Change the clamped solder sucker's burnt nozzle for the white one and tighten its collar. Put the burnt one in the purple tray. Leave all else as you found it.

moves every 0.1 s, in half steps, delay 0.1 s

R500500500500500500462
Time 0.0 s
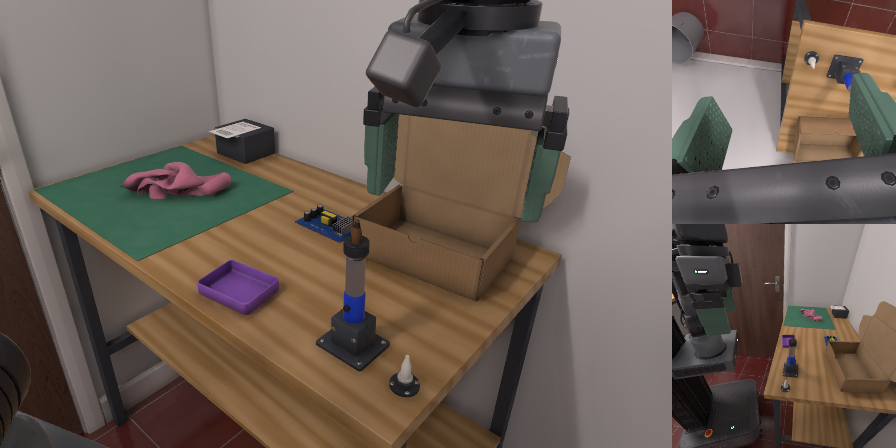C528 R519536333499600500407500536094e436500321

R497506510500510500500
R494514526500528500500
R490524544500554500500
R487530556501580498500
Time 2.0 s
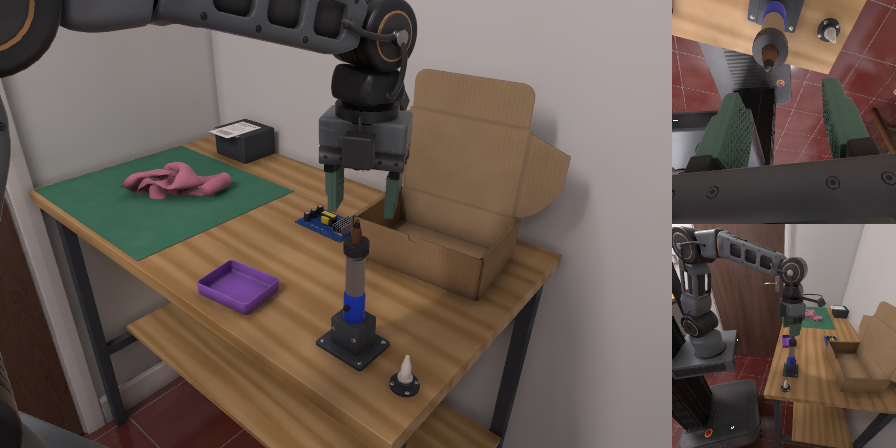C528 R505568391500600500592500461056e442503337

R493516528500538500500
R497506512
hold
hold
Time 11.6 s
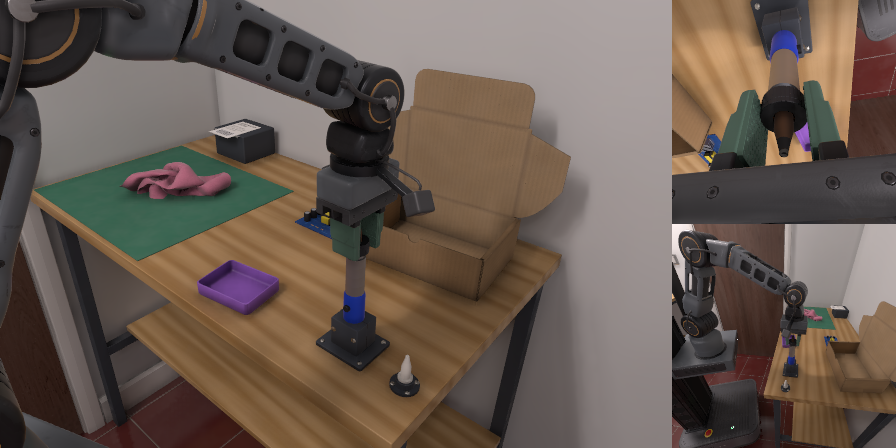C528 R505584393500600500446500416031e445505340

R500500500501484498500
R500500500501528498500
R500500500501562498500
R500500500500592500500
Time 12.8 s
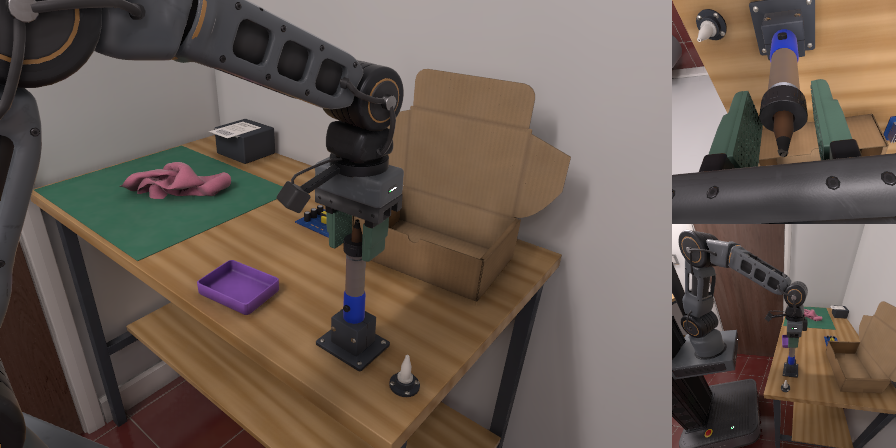C528 R505584393500600500436500577041e445505340

R500500500502622501500
R500500500500624500500
R500500500500624500500
R500500500502622501500
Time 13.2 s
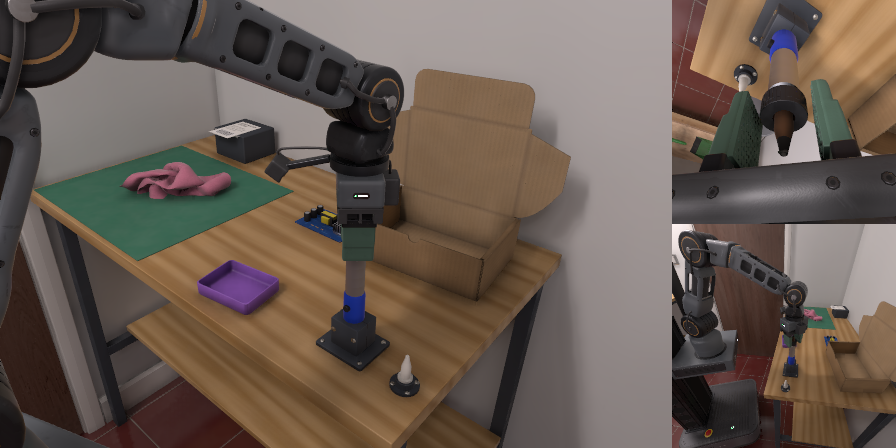C528 R505584393500600500520500598041e445505340

R500500500502622501500
R500500500500622500500
R500500500500622500500
R500500500500624500500
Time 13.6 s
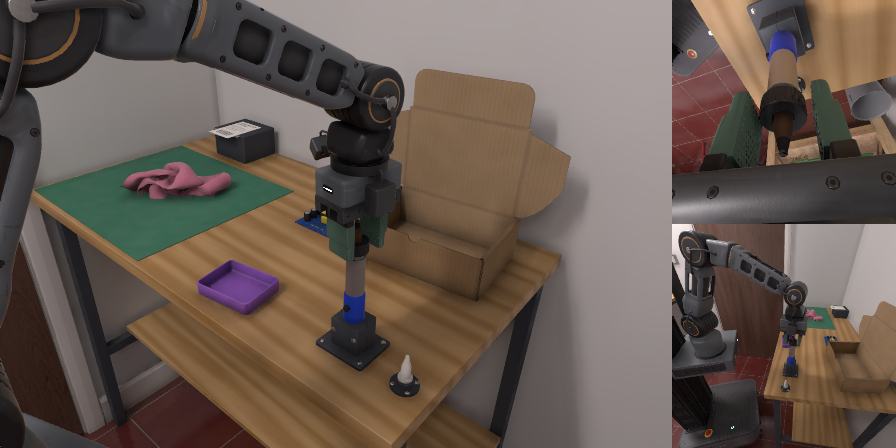C528 R505584393500600500589500546041e445505340

R500500500502620501500
R500500500502604501500
R500500500500580500460
R500500500500546500500
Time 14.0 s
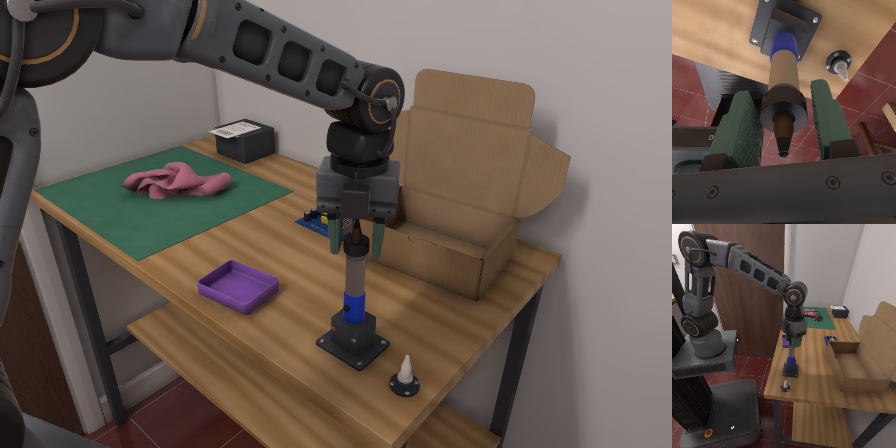C528 R505584393500600500596500473041e445505340

hold
hold
hold
hold
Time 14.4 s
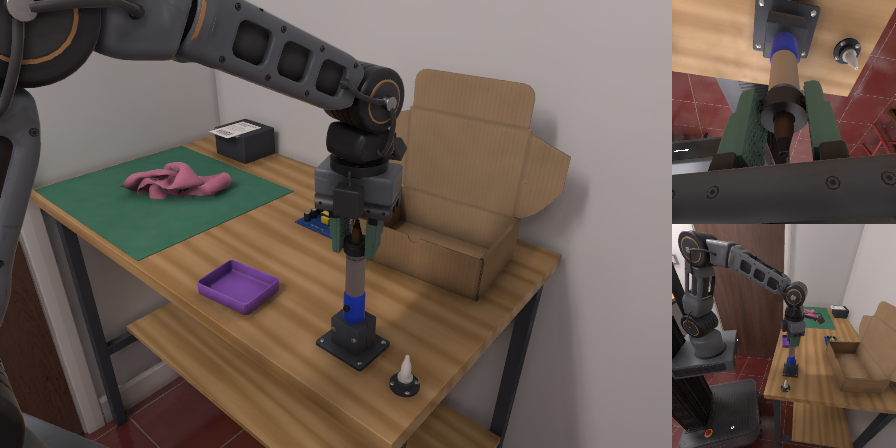C528 R505584393500600500594500466032e445505340

hold
R500498500500462500500
R500498500500422500500
R500498500498396499500
R500498500498386499500
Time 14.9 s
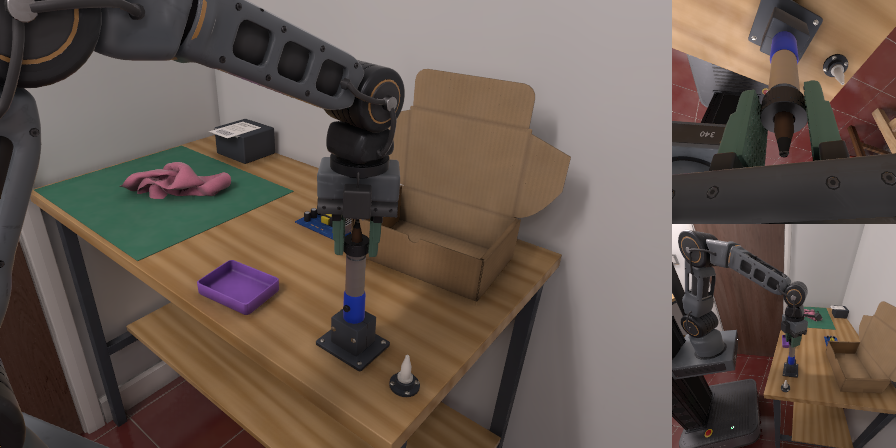C528 R505584393500600500599500512032e445505340

R500498500500380500500
R500498500500376500500
R500498500501376498500
R500498500501378498500
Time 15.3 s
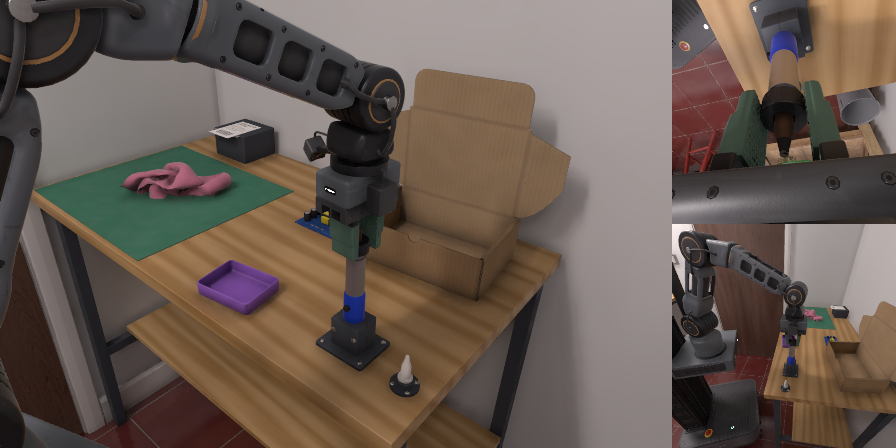C528 R505584393499600500553500585031e445505340

R500498500498378499500
R500498500500376500500
R502498501500376500500
R502498501501378498500
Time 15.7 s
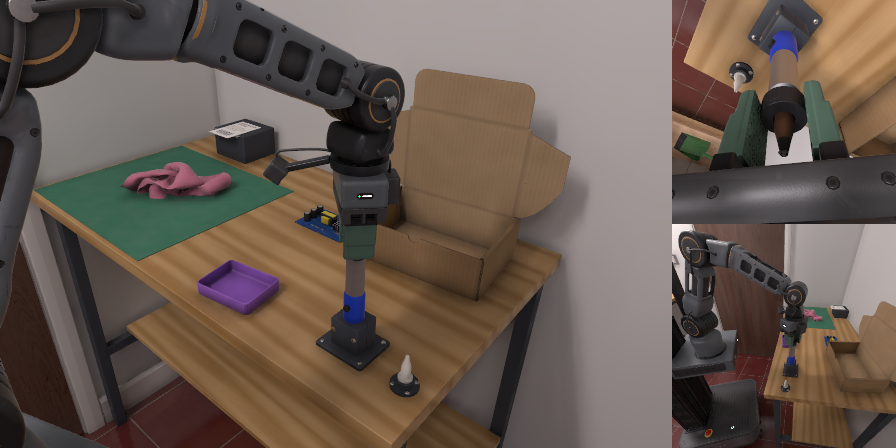C528 R505584393499600500467500594031e445505340

R502498501501378498500
R502498501498376499500
R502498501500376500500
R502498501501378498500
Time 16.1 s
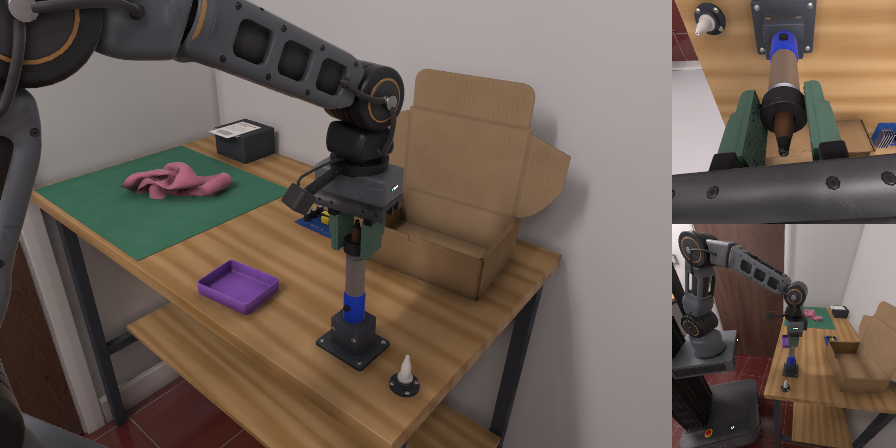C528 R505584393499600500405500533031e445505340

R502498501501378498500
R500498500500376500500
R500498500501376498500
R500498500501380498500
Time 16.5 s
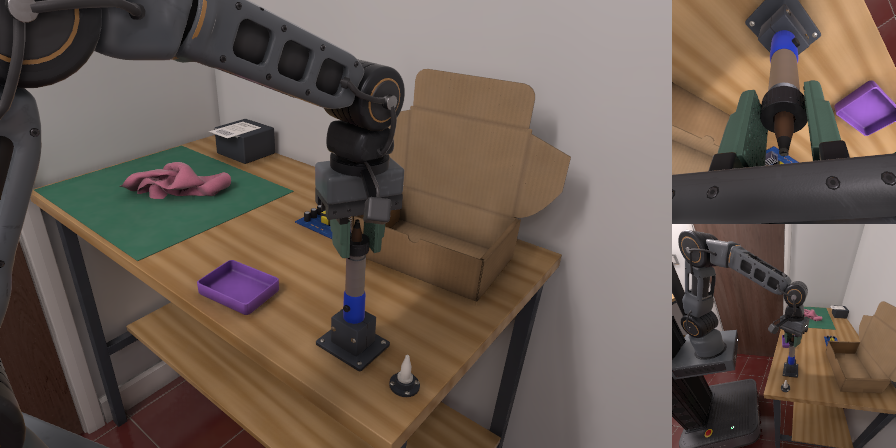C528 R505584393500600500416500446031e445505340

R500498500501390498500
R500498500501406498510
R500498500501444498500
R500498500501484498500
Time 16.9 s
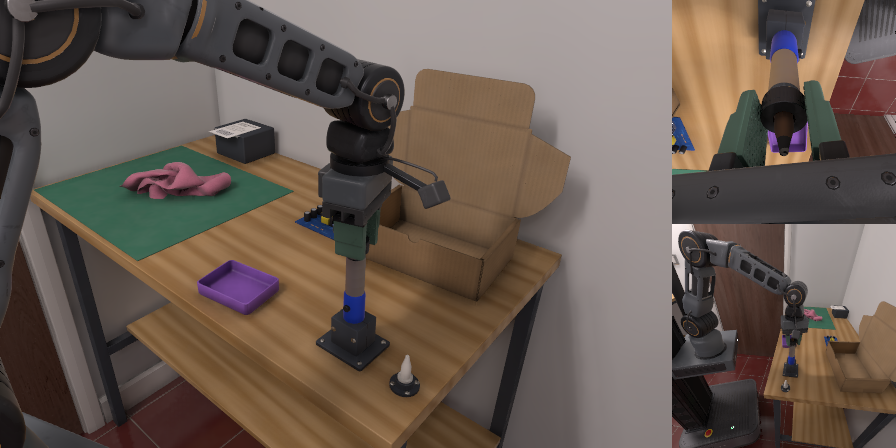C528 R505584393500600500465500406031e445505340

R500498500501524498500
R500500500500556500500
R500502500500588500500
R500502500500608500500
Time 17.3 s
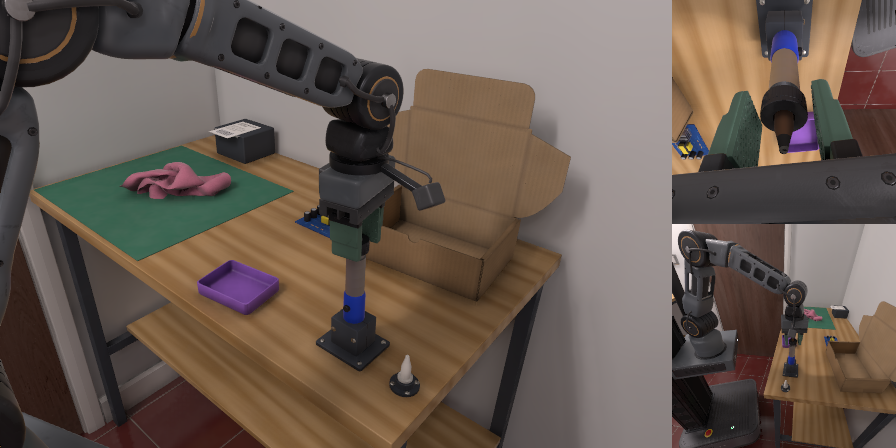C528 R505583393500600500434500425041e444505340

R500500500502618501500
R500500500502620501500
R500500500500622500500
R500500500500622500500
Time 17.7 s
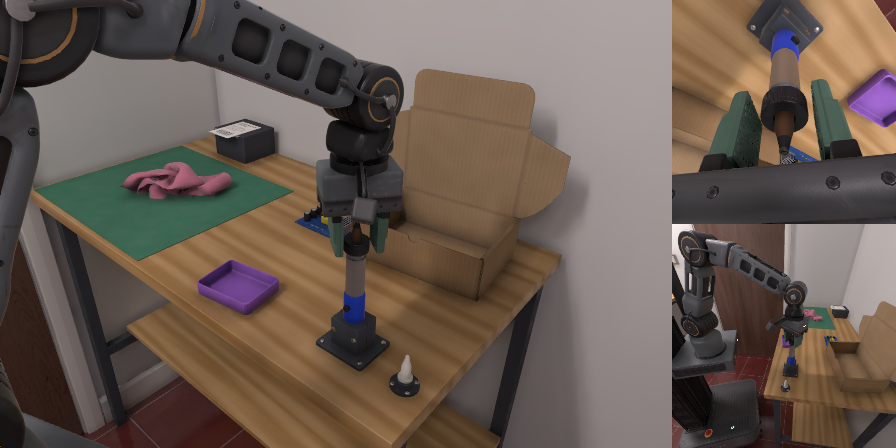C528 R505584393500600500400500502041e444505340

R500500500500620500500
R500500500502620501500
R500500500502620501500
R500500500500622500500
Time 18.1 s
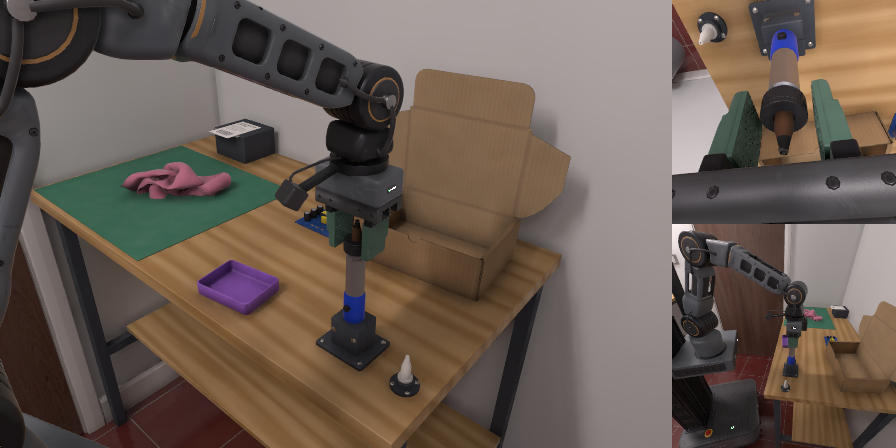C528 R505584393500600500438500579041e445505340

R500500500500620500500
R500500500502620501500
R500500500502620501500
R500498500500622500500
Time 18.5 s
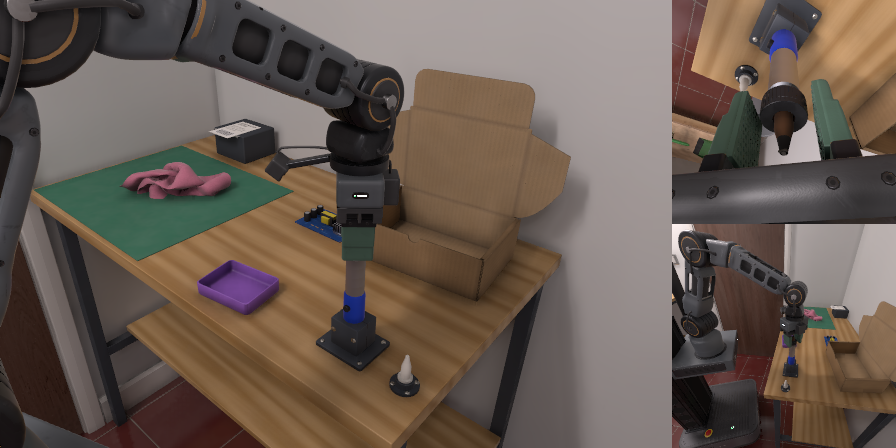C528 R505584393500600500521500598041e445505340

R500500500500622500500
R500500500502620501500
R500500500502620501500
R500500500500618500500
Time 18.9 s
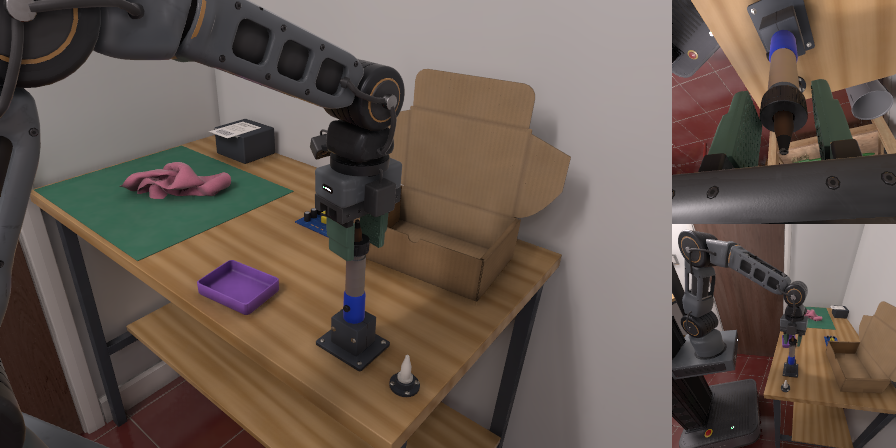C528 R505583393500600500589500546041e445505339

R500500500500600500500
R500500500500574500460
R500500500500540500460
R500500500500514500460
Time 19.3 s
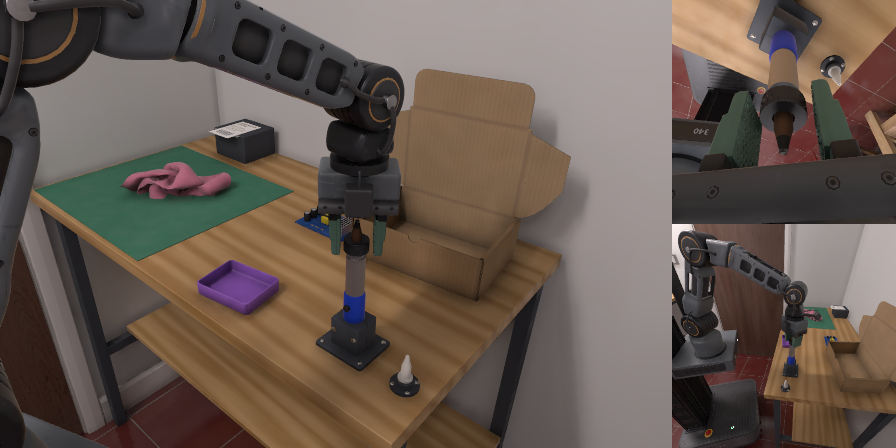C528 R505584393500600500600500492041e445505340

hold
R500500500500498500460
hold
hold
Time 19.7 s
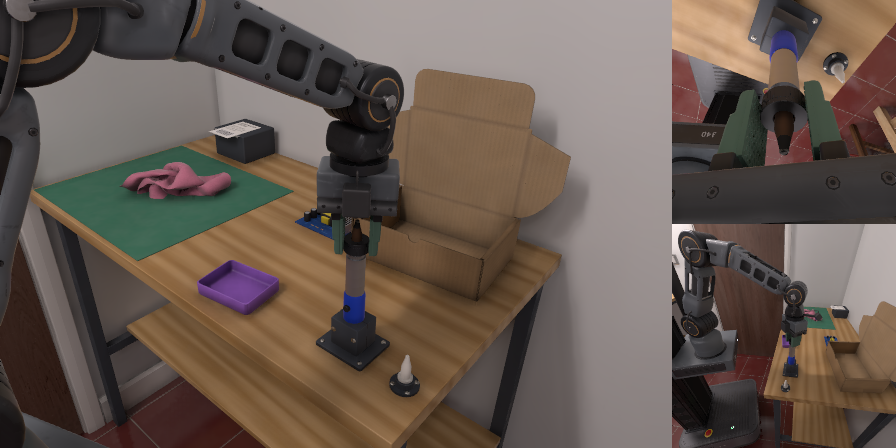C528 R505584393500600500600500492032e445505340

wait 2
R500498500500474500500
R500498500500444500500
R500498500500414500500
R500496500500392500500
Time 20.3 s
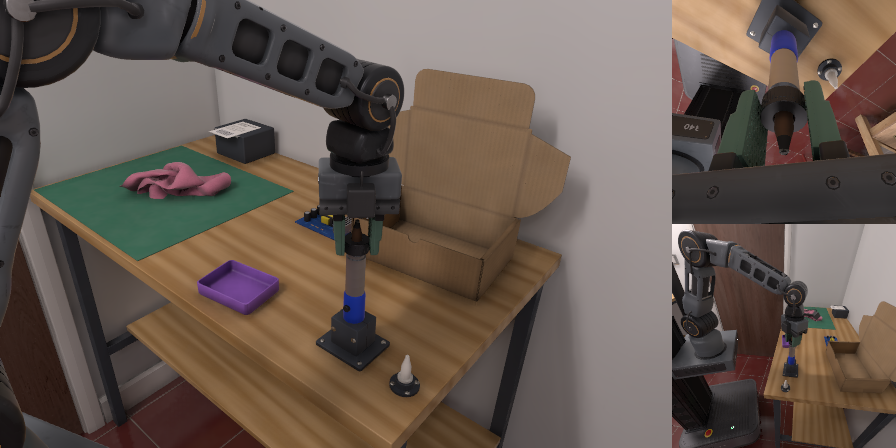C528 R505584393500600500598500519032e445505339

R500496500500382500500
R500496500500382500500
R500496500498380499500
R500496500498380499500
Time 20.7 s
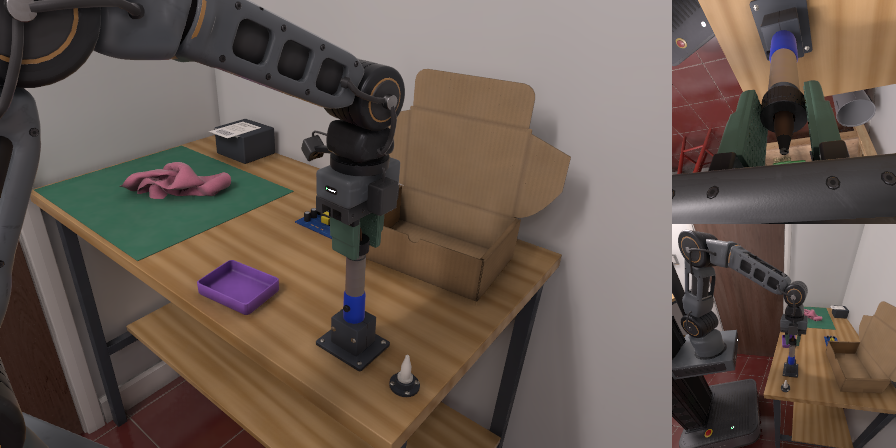C528 R505583393499600500551500586032e445505340

R500496500500380500500
R500496500500380500500
R500496500498380499500
R500496500498380499500
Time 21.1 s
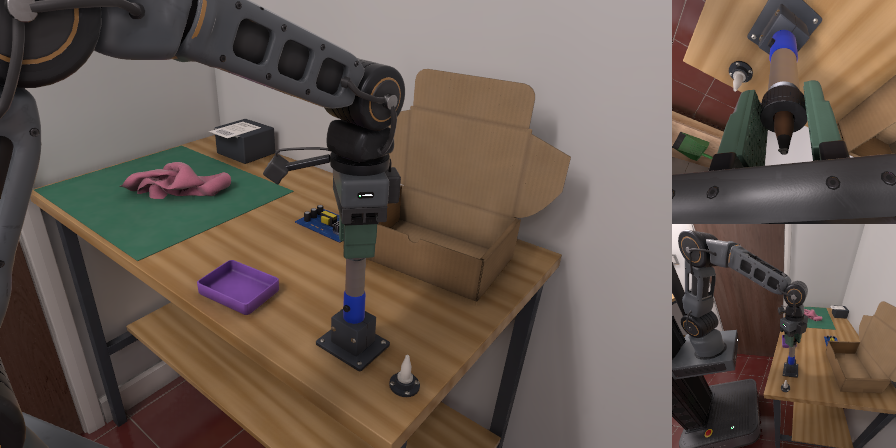C528 R505583393499600500467500594032e445505340

R500496500498380499500
R500496500499382497500
R500496500499382497500
R500496500499380497500
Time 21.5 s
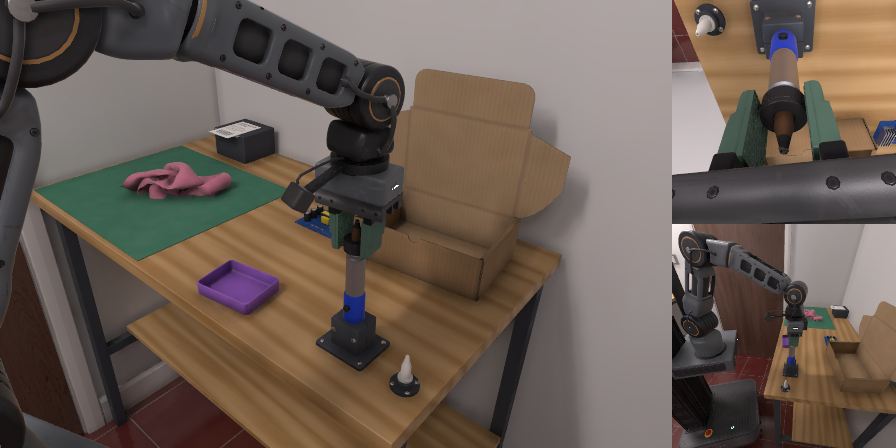C528 R505583393500600500406500535032e445505340

R500496500499380497500
R500496500499380497500
R500496500499380497500
R500496500501380498500
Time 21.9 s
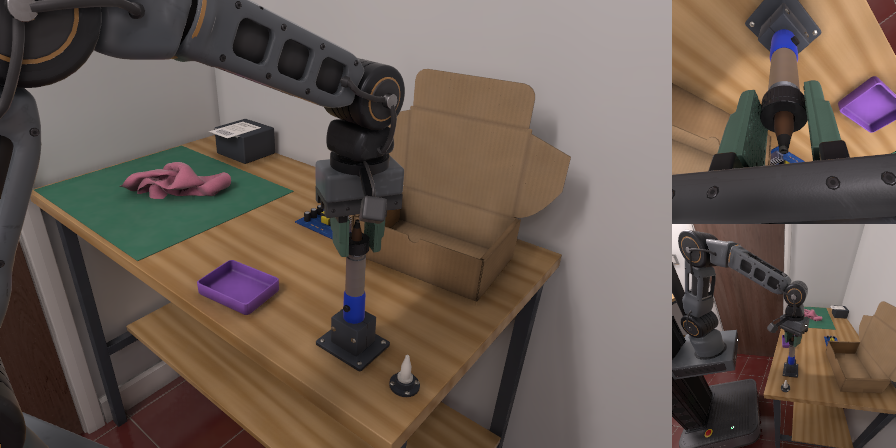C528 R505583393499600500413499451032e445505340

R500496500501380498500
R500496500501380498500
R500496500501380498500
R500496500501384498500
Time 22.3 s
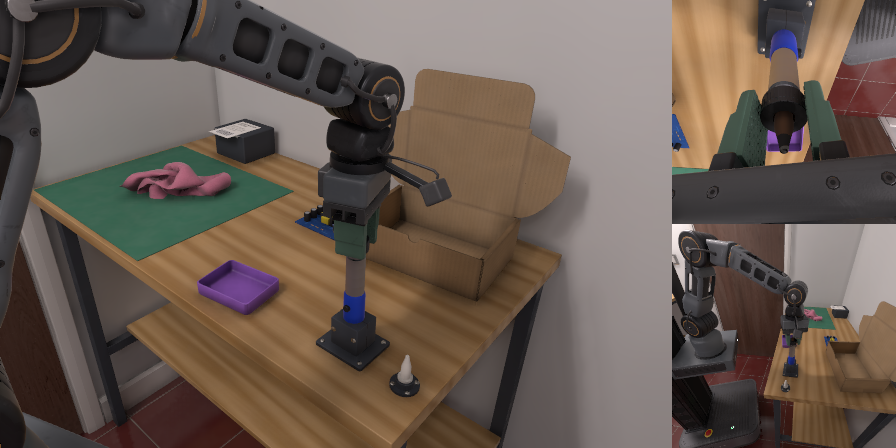C528 R505583393500600500482500402032e444505339

R500500500500402500500
R500502500500426500500
R500500500500460500500
R500500500500486500500
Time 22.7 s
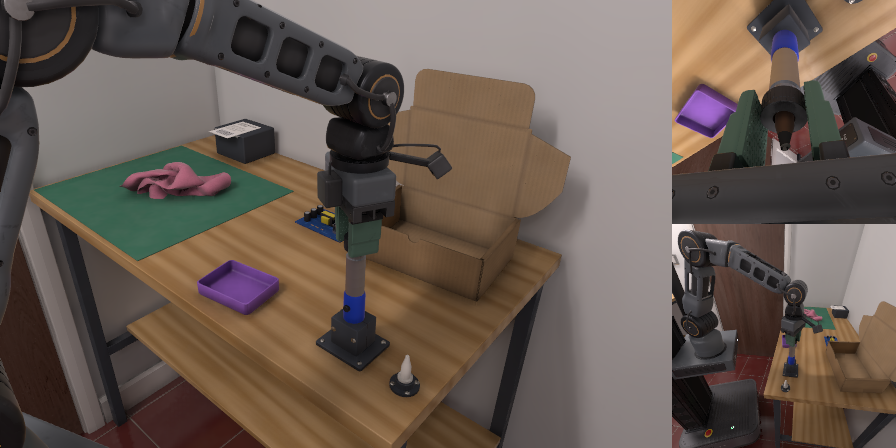C528 R505583393500600501545500411032e444505339

hold
hold
R500484500
R500464500500502500500
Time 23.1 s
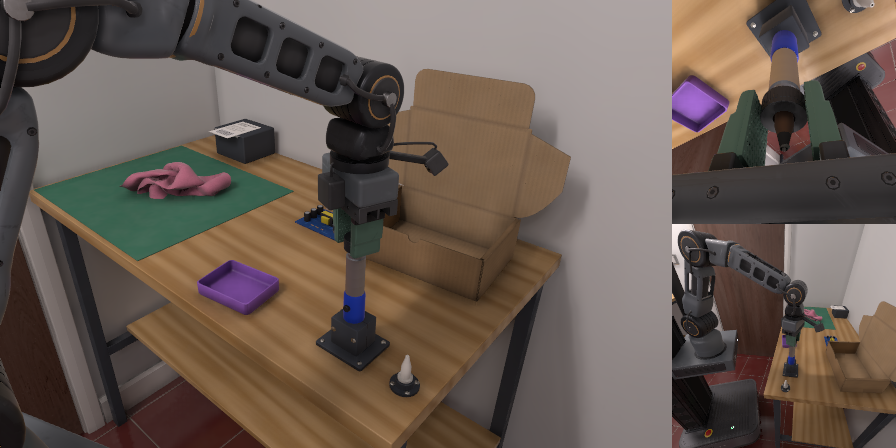C528 R505583393500600500547500412032e444505339

R499444502
R497436507500502500500
R491446524500504500500
R485468541500504500500
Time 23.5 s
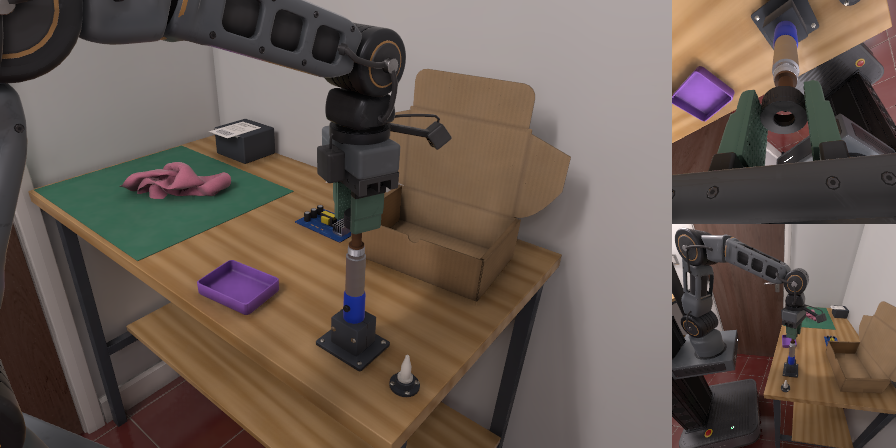C528 R504571394500600501546500411032e442504338

R478498565500504500500
R474524578500504500500
R474550578500504500500
R478572569500506500500
